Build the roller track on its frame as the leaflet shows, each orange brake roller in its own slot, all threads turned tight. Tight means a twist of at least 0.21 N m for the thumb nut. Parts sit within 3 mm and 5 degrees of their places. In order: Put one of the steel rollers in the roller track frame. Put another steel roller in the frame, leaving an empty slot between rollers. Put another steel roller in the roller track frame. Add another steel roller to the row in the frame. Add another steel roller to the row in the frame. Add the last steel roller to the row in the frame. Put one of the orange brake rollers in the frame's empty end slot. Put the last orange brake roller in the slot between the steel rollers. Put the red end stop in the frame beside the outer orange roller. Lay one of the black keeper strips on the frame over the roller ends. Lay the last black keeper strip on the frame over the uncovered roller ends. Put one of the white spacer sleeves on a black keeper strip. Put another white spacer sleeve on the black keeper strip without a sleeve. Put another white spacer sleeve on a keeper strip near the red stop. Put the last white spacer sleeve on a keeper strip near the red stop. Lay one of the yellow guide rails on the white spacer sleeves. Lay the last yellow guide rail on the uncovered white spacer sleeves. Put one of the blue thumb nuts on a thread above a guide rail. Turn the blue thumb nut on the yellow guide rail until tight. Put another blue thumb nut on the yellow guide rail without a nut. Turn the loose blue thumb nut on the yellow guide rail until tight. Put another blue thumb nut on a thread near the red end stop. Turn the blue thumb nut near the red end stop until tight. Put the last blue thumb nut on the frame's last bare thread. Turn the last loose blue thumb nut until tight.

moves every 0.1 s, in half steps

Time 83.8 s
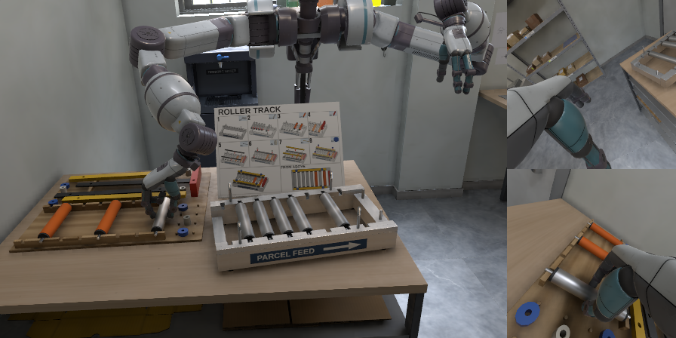C525 R429655523494600499400494495014t522534654i523583655m509554592e412550615 L653583580499600501496499600119t521514652i530370654m506370654e721584680

Rt500507498i500494498m500500499
Rt501515496i502486496m500500496
Rt502523493i503480494
R500496500m500500496
R500480500m500500496
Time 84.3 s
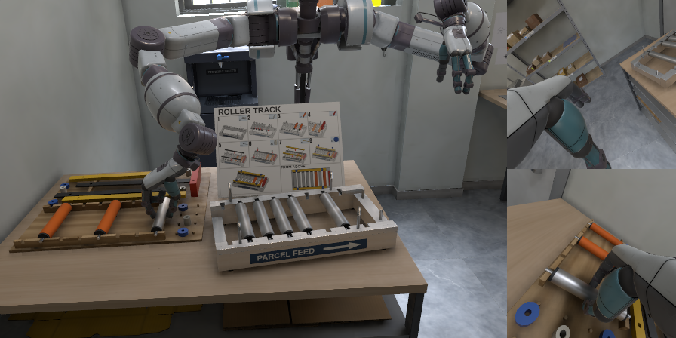C525 R429655523494600499400494495012t521536653i523582654m509554588e412550615 L653583580499600501496499600119t521514652i530370654m506370654e721584680

R500460500i503480494m500500496e493478508
R501432502m500500496e491466512
R501410502e486462517
R503396501502500499500m500500496e486460519
R508396498e490462515
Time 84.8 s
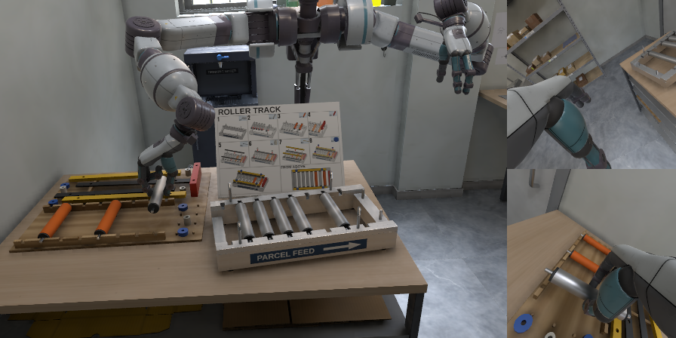C525 R429634523494600499400494495012t521536653i523582654m509554582e409543619 L653583580499600501496499600119t521514652i530370654m506370654e721584680

R528408480502498495500e504468498
R555434467502496492500m500501498e521476477
R576462451500496488500e538484456
R588484445501494486500e545494450
R593502444503494485500e553504443
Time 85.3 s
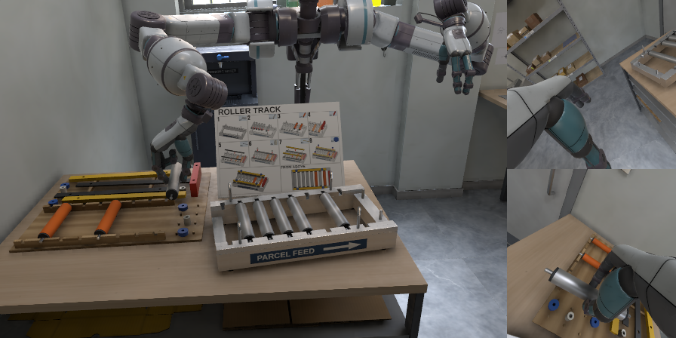C525 R447623512504600500400504491012t521536653i523582654m509555579e415537612 L653583580499600501496499600119t521514652i530370654m506370654e721584680

R592496443501494486500e555502447
R591498445501492486500e556502449
R591500445501492486500e557506450
R591502445501494486500e560510451
R586508448499494487500e558514457
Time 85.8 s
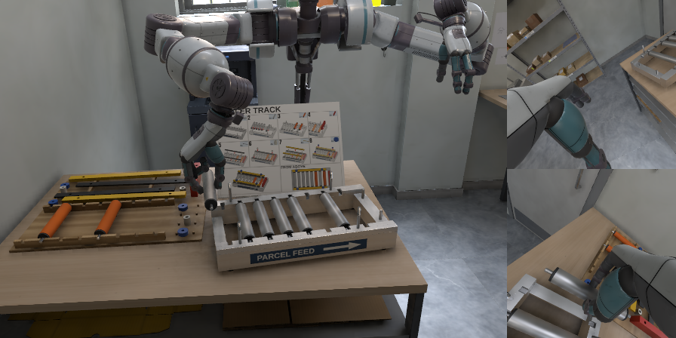C525 R471623497517599503403517486012t521536653i523582654m509555579e431539598 L653583580499600501496499600119t521514652i530370654m506370654e721584680

R561530462499496489500e544520469
R536552478499498494500e530528479
R512566493e516534487
R501562497e506530494
R496552500e504524498
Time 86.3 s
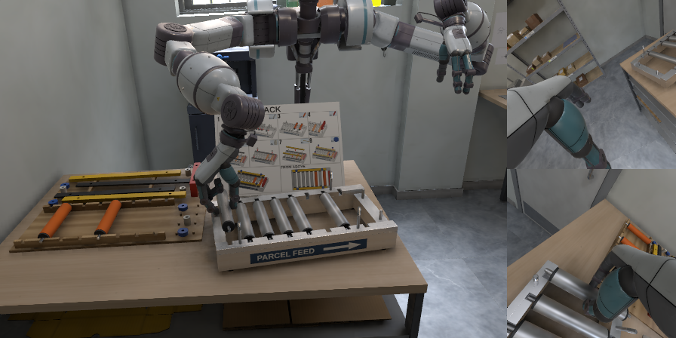C525 R478637493521598504403521484012t521536653i523582654m509555579e439546592 L653583580499600501496499600119t521514652i530370654m506370654e721584680

R499544503e504522498
R501524502e502512499
hold
hold
R500496500
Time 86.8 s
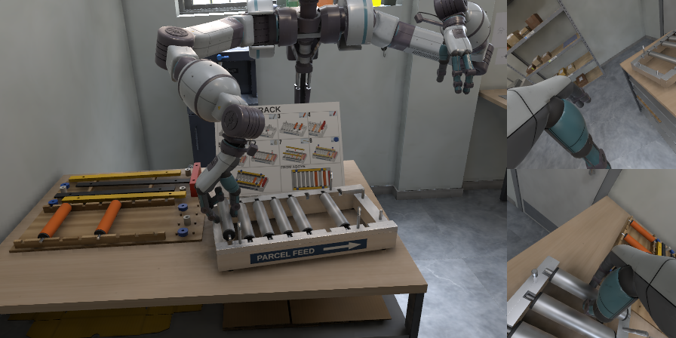C525 R478642493521598503403521484012t521536653i523582654m509555579e439549592 L653583580499600501496499600119t521514652i530370654m506370654e721584680

R500500500
R501508497
R501516497
R502518499
R500516500
